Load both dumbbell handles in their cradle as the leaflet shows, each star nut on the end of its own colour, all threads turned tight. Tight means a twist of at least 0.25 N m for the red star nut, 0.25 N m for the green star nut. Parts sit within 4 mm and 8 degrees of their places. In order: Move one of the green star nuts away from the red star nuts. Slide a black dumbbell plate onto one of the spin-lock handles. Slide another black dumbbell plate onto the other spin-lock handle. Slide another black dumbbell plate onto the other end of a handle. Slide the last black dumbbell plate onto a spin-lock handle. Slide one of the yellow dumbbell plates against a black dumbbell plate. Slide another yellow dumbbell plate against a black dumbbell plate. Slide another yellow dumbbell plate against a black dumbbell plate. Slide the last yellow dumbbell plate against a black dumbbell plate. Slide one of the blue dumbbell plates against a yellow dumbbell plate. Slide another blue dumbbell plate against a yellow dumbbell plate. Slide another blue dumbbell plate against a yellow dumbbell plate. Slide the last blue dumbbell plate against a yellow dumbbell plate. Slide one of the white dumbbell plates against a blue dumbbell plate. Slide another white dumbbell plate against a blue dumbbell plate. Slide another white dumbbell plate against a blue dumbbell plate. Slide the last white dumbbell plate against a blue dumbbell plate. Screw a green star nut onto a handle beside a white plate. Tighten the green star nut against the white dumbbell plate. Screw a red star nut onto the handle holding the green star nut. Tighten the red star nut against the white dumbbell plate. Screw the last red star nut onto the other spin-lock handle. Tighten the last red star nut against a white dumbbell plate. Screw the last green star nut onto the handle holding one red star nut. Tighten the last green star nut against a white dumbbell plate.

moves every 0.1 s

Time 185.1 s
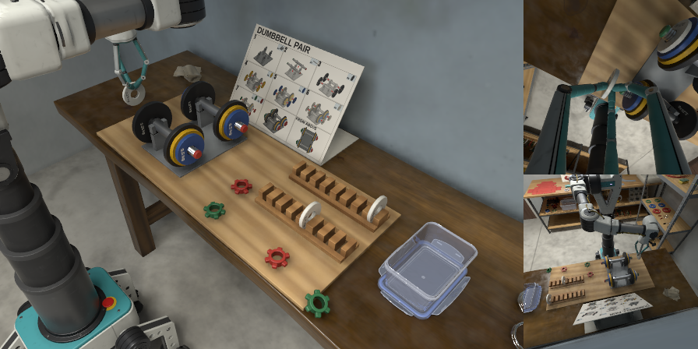C541 R399659531500600500571500430004t500488699i505505697m495505697e454572463

R497528500
R498514499
R498504500500500500500
R499500500
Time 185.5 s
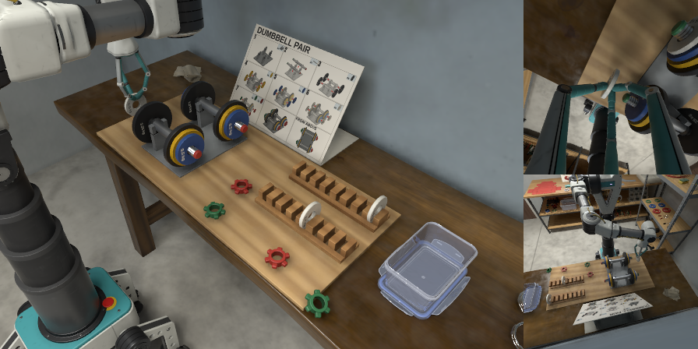C541 R398667531500600500571500430004t500488699i505505697m495505697e453576463

hold
hold
hold
hold
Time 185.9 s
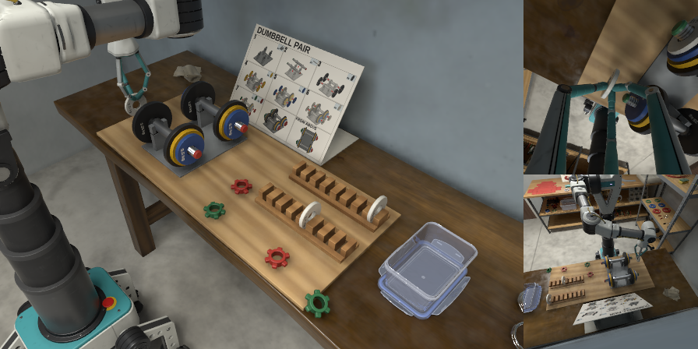C541 R398667531500600500571500430004t500488699i505505697m495505697e453576463

hold
R499499499i490490495m509490495
hold
hold
Ri490492495m510492495
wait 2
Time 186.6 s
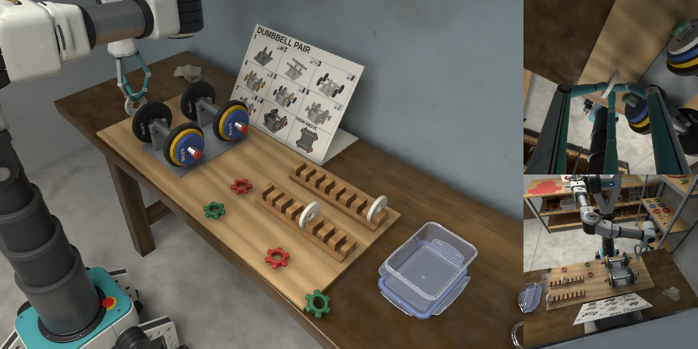C541 R398667531500600500571500430004t500488699i505505697m495505697e453576463

R501499493501500500500
R505499485502500501500
R508500477503500502500
R511500474503500503500
